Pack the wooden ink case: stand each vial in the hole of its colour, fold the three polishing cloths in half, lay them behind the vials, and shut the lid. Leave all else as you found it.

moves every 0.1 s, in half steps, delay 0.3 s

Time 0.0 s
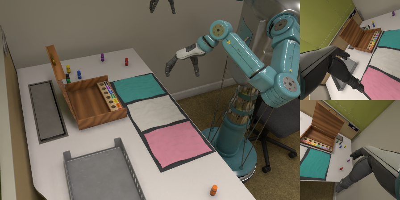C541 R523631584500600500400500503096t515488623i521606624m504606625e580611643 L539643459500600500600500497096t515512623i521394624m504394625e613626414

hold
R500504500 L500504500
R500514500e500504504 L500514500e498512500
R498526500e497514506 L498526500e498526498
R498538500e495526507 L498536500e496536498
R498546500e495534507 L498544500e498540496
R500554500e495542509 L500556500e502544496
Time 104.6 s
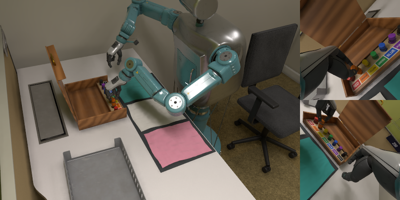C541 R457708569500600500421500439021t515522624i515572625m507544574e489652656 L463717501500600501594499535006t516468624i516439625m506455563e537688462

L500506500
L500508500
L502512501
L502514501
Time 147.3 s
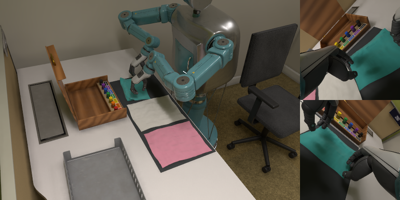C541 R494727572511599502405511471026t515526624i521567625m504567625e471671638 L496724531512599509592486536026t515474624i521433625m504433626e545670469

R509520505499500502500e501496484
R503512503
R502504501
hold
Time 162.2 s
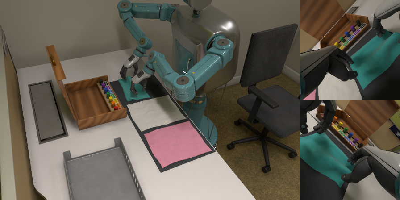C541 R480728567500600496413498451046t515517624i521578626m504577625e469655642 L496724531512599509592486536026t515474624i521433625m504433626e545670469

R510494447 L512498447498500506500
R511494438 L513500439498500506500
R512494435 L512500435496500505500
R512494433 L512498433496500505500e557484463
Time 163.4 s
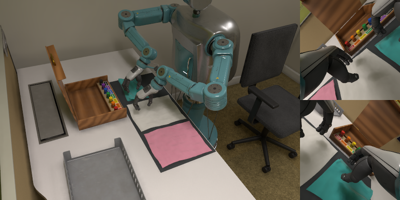C541 R487725532500600496413498451044t515517624i521577626m504577625e472657608 L502723496501600505593497537044t515482624i521424626m504424626e575665451

R511506436 L509510436
R509516444e528524458 L508516446e535490496
R505524456e523540472 L507524458e523494499
R502532473e517550486 L504530474e511504499
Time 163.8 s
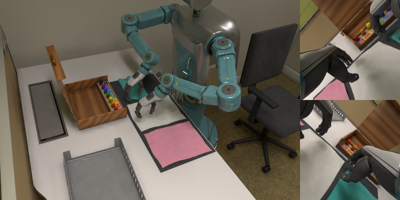C541 R489724517500600497413499451044t515517624i521577626m504577625e477658596 L505724482498600503593501536044t515482624i521424626m504424626e588663448

R501532490e511550499 L502534488e502510501
R501528498e507540504 L501528498
R500520500e505528506 L500520500
R499512502e503516503 L502512501
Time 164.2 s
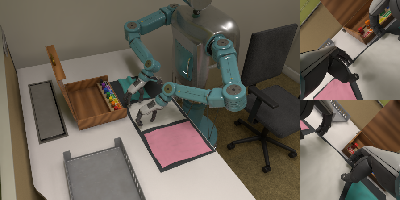C541 R490730510500600497413499451044t515517624i521577626m504577625e482665589 L506730474498600503593501536044t515482624i521424626m504424626e593662448

hold
R500500500
hold
hold
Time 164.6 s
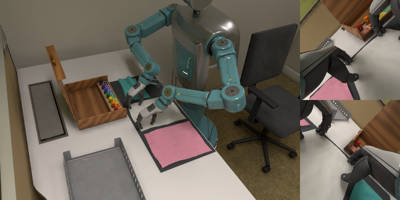C541 R490733510500600496413498451044t515517624i521577626m504577625e483672590 L506733474498600503593501537044t515482624i521424626m504424626e593664448

R500502500 L500502500
R500504500 L500504500
R500506500 L498508499
R500506500 L498508499
R500506500 L499506502
R500506500 L501506503
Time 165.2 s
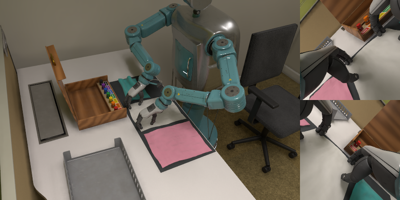C541 R490734509500600496413498451044t515517624i521577626m504577625e484672590 L506734474498600503593501537044t515482624i521424626m504424626e592664448

R500508500 L500508500m500499500
R500506500 L500506500
hold
hold
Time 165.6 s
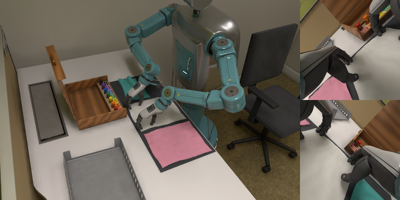C541 R490734509500600496413498451044t515517624i521577626m504577625e484672590 L506734474497600503593501537044t515483624i521424625m504424625e592665448

hold
Rt500504500i500494500m500495500 Lt500495500i500505500m500504500
hold
Ri500494500 Li500505500m500505500
Rt500505500i500494500m500495500 Lt501500500i500506500m500505500
Ri500494500m500495500 Lm500505500
Rt500505500i500494500m500495500 Li500506500m500505500
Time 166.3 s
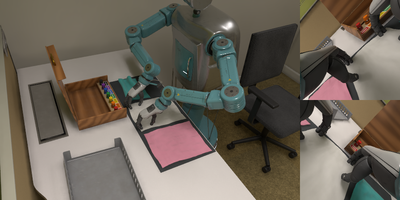C541 R490734509500600496413498451039t515518624i521572626m504573625e484672590 L506734474498600503593501537040t515482624i521428626m504426625e592665448

Rt500501500i500494500m500495500 Li500506500m500505500
Ri500494500m500495500 L502506501500500500500i500506500m500505500
R497504501i500494500m500495500 Li500506500m500501500
Ri500494500m500494500 Li500506500
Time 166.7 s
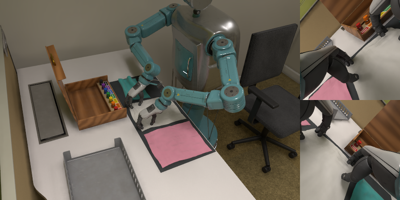C541 R491734509500600496413498451033t515519625i521565626m504569625e484672590 L506734474497600503593502536036t515483624i521434626m504430626e592665448

R499506502i500493500m500494500 Li500506499
Ri500493500m500498500 Li500507500
Ri500493499m500499499 Li500506500
Ri500492498 Li500506500
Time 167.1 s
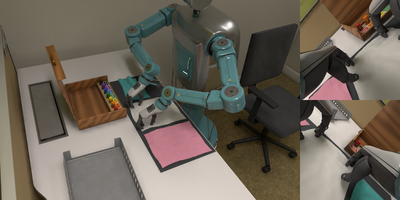C541 R490734509500600496413498451028t515518625i521557626m504566626e484672590 L506734474497600502593502536033t515483624i521442626m504430626e592665448

Rt501515498i499491497m500493498 Li500507498
Rt502526493i499487493m500489496 Lt501491499i499505498m500503499
Rt503536488i498482490m500486495 Lt502479496i498511495m500508498
R498504499m500490497 Lt503468491i498515492m500512496
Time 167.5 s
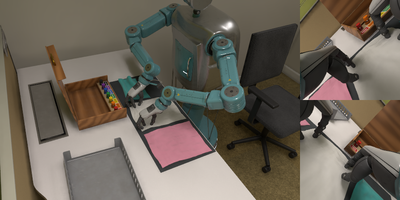C541 R490734509500600496413498451020t515520624i521547624m504564625e484672590 L506734474497600502593502536028t515483624i521450625m504430626e592665448

Lt503468490i499516492m500512496
R501502498t502495504i500504502m500504504 Li499514493m500509498
Rt503497504m500502504 L500502500t503479492i498516491m500506499
R500504500t502500503 L500504500t504478491m500505499
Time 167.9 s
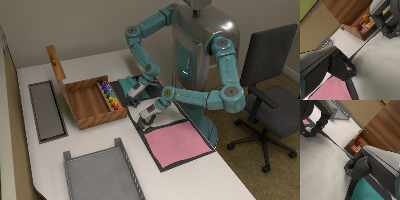C541 R490735510500600496413498451000t513538621i521543623m504551621e484672590 L506735474497600503593501536003t515466621i520458622m504438623e592665448

Rt502503501m500497501 L500506500t504477491m500505499
Rt502504501m500496501 L501508498t505476491m500504500
Rt502505500m500495500 L499508497t505476490m500504500
Rt502506500m500501500
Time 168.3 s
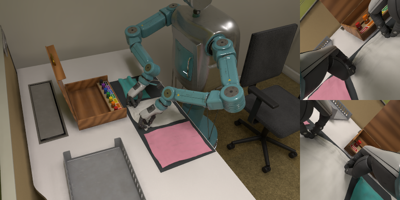C541 R490734509500600496413498451000t513538624i521548625m504552625e484672590 L506735474497600503593502536000t513463621i521458623m504447621e592665448

R502508501t502507499m500501499 L499506497t505476490m501504499
Rt502508499
Rt502508498i499496499m500497499 Lt505475489
Rt504518492i498488495m501493497 L499506497m500504498
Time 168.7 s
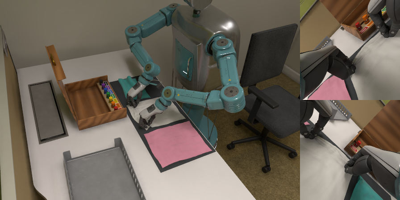C541 R490734509500600496413498451000t513540625i521549625m504552626e484672590 L506735474497600503593501536000t513463622i521457623m504449622e592665448

R498506499t506529485i497480490m501490495 L499504497
Rt507533483i498478489m501490495
L499506497
Rt507530484
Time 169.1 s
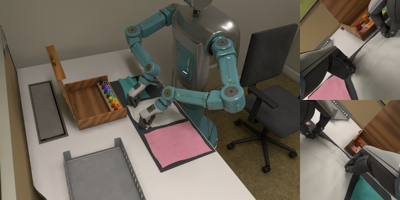C541 R491734509500600496413498451000t512542624i520549625m504550625e484672590 L506735474497600503593501536000t513462622i521457623m505449622e592665448

R498506499
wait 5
L501504498
hold
L499506497
hold
hold
hold
hold
R498508499
R498506499
hold
hold
hold
R498494499e499508504 L499492497
R496480499e498512508 L499478497
R496468499e496502505 L499466497m500505498
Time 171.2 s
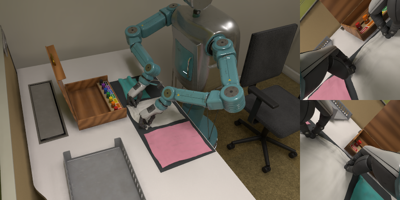C541 R490735509500600496413498451000t513544624i521546624m506550625e484672590 L506735474497600503593501536000t513462622i521457623m504449622e592665448

R498462499 L499460497
R498468499m499489494 L498468499
R498484499t503509497i499498498m499497498 L498484499
Rt504506499i499500500m500498499
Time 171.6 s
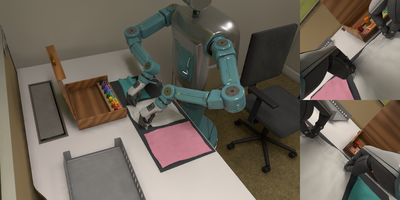C541 R490731509500600496413498451000t513544624i521546624m506550625e483673591 L506731474497600503593501537000t513462622i521457623m504448622e593664448

Rt505514495i499493497m502496498
R500500500t505519493i499489495m501494497 L500500500
Rt503508497i500495498m500497499
Rt502504498i500498499m499498499
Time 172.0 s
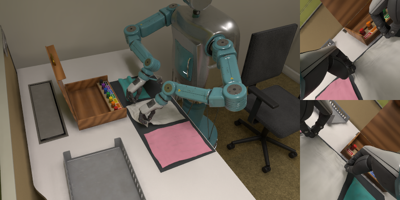C541 R490727509500600496413498451000t512544624i521549625m504551625e483671591 L506727474497600503593501536000t513462622i521457623m504449622e593662448

Rt501500499i500501500m499499500
Rt501500499
Rt501502499i500499500
hold
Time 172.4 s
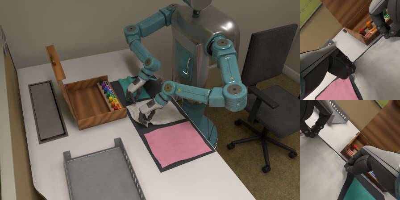C541 R490727509500600496413498451000t513544624i522550625m504551625e483671591 L506727474497600503593501537000t513462622i521457623m504449622e593662448

Rt501502500i500499500m500500499
Rt501491501i501509501m500509501
Rt501476501i501526502m499519501
Rt501469500i500532501m501529500
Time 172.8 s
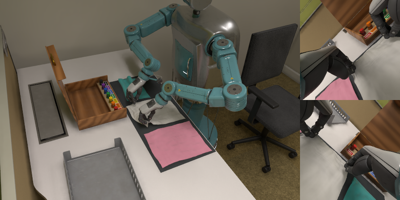C541 R490727509500600496413498451000t513543623i523550626m503551626e483671591 L506727474497600503593501537000t513462622i521457623m504449622e593662448

Ri499522499
Ri498511497m501513499
hold
Rt501499501
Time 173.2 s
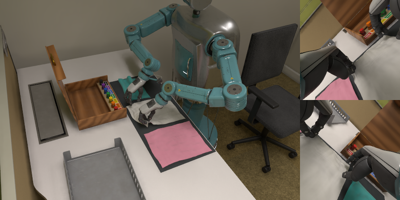C541 R490727509500600496413498451042t514518625i523576628m503574626e483671591 L506727474497600503593501536000t513462622i521457623m504449622e593662448

hold
Rt501500500
hold
hold
R504506501
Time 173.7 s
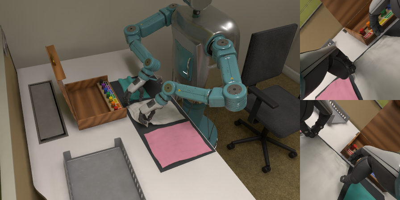C541 R490727509500600496413498451056t515511625i521582625m504582625e483671591 L506727474497600503593501536000t513462622i521457623m504449622e593662448

R508512500
R510516501501500498500
R508518500
R506518502
R504516501e506522502
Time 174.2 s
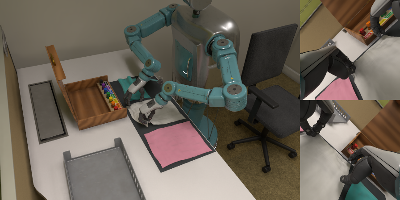C541 R491728509500600496413498451056t515511624i521583625m504582625e483672591 L506727474497600503593501536000t513462622i521457623m504449622e593662448

R502516501e507528504
R500516500e507526504
R500510500
hold
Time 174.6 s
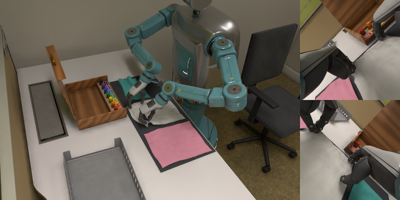C541 R492732510501600497413499451056t515511624i521583625m504582625e484675591 L506727474497600503593501536000t513462622i521457623m504449622e593662448

hold
hold
R500504500
R500506500
R500508500
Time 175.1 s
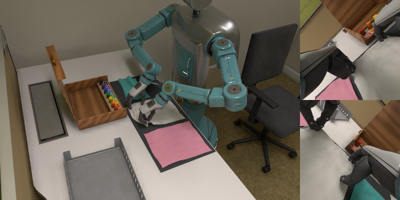C541 R492734510501600496413499451056t515511624i521583625m504582625e485678591 L506727474497600503593501536000t513462622i521457623m504449622e593662448

R501508498
R501510498
Rt500501500m501501500
hold
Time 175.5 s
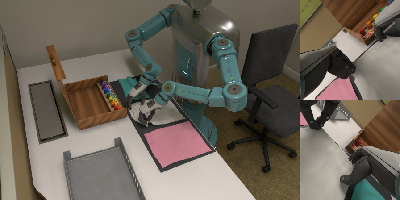C541 R492734510501600496413499451056t515511624i521583625m504582625e485678591 L506727474497600503593501536000t513462622i521457623m504449622e593662448

R502508501m501502501
Rt501502501
hold
Rm501502501
Rt501502500
Rt501503500i500497500m500498501
Rt501508500i500491500m500492500
Rt500512500i500488500m500488500
R502508501i500488500m500498500
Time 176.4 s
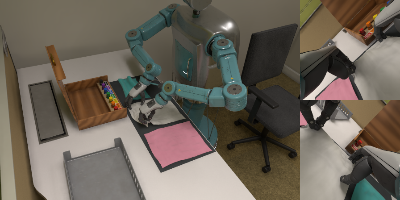C541 R492734509501600496413499451056t515511625i521583625m504582625e485678591 L506727474497600503593501536000t513462622i521457623m504449622e593662448

Rt501506499i500497499m500498499
Rt502519496i499491497m500493498
Rt503531492i499484495m501487497
Rt503532490i499483495m501487497
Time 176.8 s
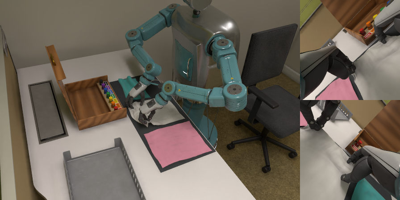C541 R492734509501600496413499451043t514516625i521569625m504578625e485678591 L506727474497600503593502536000t513462622i521457623m504449622e593662448

Rt502522492i500487496m500488498
R502506501t501512496i500490498m500490499
R502506501
R502506501t501510497m500494500
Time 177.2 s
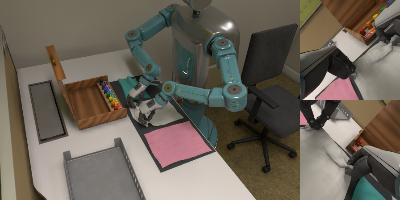C541 R492735509501600496413499451004t517542618i520556621m505567622e485679591 L506727473497600503593501537000t513461622i521457623m504449622e593662448

R502508501t500507498i499492498
Rt500502500i499494499m500497501
R503510503t499499501i500496500m500498501
Rt499497502i500498500
R503510503t499496502i500499500m500499501
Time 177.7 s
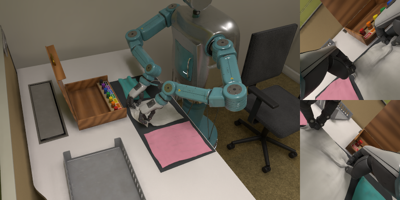C541 R492735509500600496413498451001t517542620i521555623m504560623e485679591 L506727474497600503593502537000t513461622i521457623m504449622e593662448

Rt500496502i500500501
R503510503t500496502i500501501
Rt500495502
R503510503m500499501
R503508503
Rt499495501
R503510503
hold
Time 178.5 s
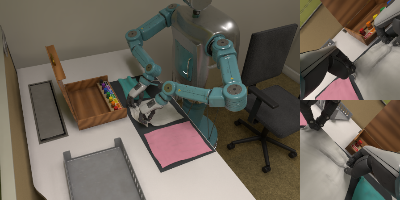C541 R492735509500600496413498451005t516538623i521555625m504560624e485678591 L506727474497600503593501536000t513461622i521457623m504449622e593662448

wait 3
Rt500503499i500497499m500497500
Rt501514495i500490496m500494498
R503508503t503524490i499484493m500490497
Rt503525488i499483492m501489496
R503508503
R501510503t503524488i500481491m500493497
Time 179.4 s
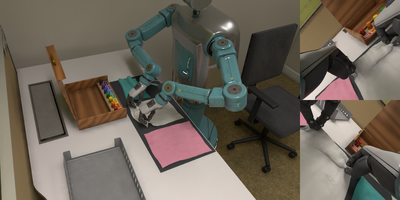C541 R492735509500600496413498451001t516539622i521553624m504559624e485678591 L506727474497600503593501536000t513461622i521457623m504449622e593662448

hold
Rt505524488
Rt504525488i501480491
hold
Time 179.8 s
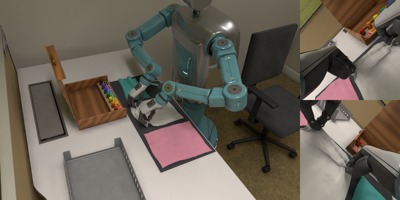C541 R492735509500600496413498451000t514541622i518554624m504554623e485679591 L506727474497600503593502536000t513461622i521457623m504449622e594662448

Rm501493498
R502508501
Ri499480491m501493497
Rt503526488
hold
Rt503527487i498480490m500493497
hold
Rm501492497
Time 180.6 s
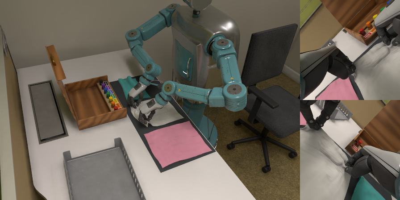C541 R492735509500600496413498451000t516541622i522552625m504552623e485678591 L506727474497600503593501536000t513461622i521457623m504449622e593662448

hold
Ri499479490
hold
R501500503m500492496 L500492500
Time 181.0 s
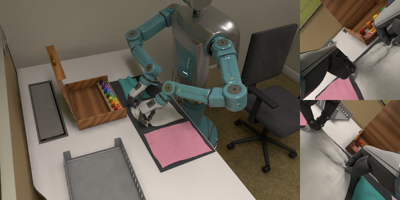C541 R492735509500600496413498451000t515541623i520552625m504552624e485678591 L506727474497600503593501536000t512461622i521457623m504449622e593662448

R501484503 L500478500
R500464500t504528487 L500464500
R498450499 L500456500
R496446499i498478489 L499454497
R494444498 L495454496
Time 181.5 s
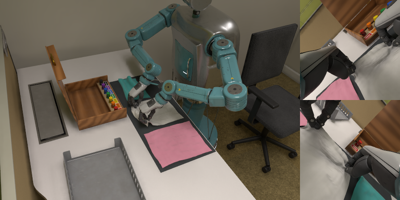C541 R492734509501600497413499451000t515540623i520552625m505552624e485678591 L506725474497600503593501537000t512461622i521457623m504449622e594661448

R492444498t504528486m500491496 L493454496
R492444498 L489452495
R491444495 L489454495
R489446495e493456496 L489454495
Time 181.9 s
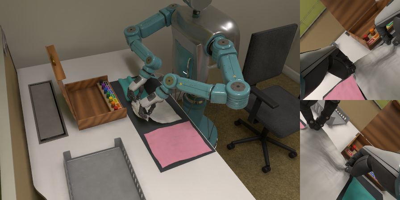C541 R491722509501600496413499451000t515541623i522551625m505552624e483672591 L505715473497600503593501536000t512461622i521457623m504449622e595658447

R487448494e495450496 L487456494
R485448493e497450497 L485454493
R483448493e497448497 L483454493
R481448492e499452497 L483458493
